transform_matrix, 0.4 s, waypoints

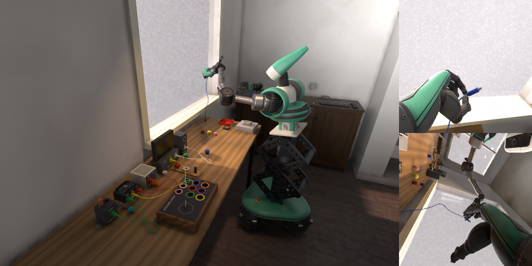R 517 -216 294, 85 51 -14, -44 82 35, 96, tips 15 -12 123, 21 106 124, 4 106 125, -13 107 122, -28 104 102. L 681 49 427, 41 -61 -68, -90 -39 -20, 0, tips 17 -38 106, 19 -53 108, 7 -44 65, -10 -43 57, -21 -41 52. Base. Camera -390 1578 746, 55 -73 -41, -80 -60 0
right matrix: -0.294 -0.442 0.847 0.517 0.238 0.825 0.513 -0.216 -0.926 0.353 -0.137 0.294; gripper: 0.096; thumb: 0.015 -0.012 0.123; index: 0.021 0.106 0.124; middle: 0.004 0.106 0.125; ring: -0.013 0.107 0.122; little: -0.028 0.104 0.102
left matrix: 0.143 -0.901 0.409 0.681 -0.695 -0.386 -0.606 0.049 0.704 -0.198 -0.682 0.427; gripper: 0.000; thumb: 0.017 -0.038 0.106; index: 0.019 -0.053 0.108; middle: 0.007 -0.044 0.065; ring: -0.010 -0.043 0.057; little: -0.021 -0.041 0.052
base: 0.000 0.000 0.000

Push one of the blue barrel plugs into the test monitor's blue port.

right matrix: -0.296 -0.442 0.847 0.518 0.234 0.826 0.513 -0.216 -0.926 0.350 -0.141 0.295
left matrix: 0.119 -0.871 0.476 0.661 -0.588 -0.448 -0.673 0.056 0.800 -0.200 -0.566 0.498; thumb: 0.018 -0.043 0.104; index: 0.020 -0.049 0.106; middle: 0.007 -0.045 0.064; ring: -0.010 -0.043 0.056
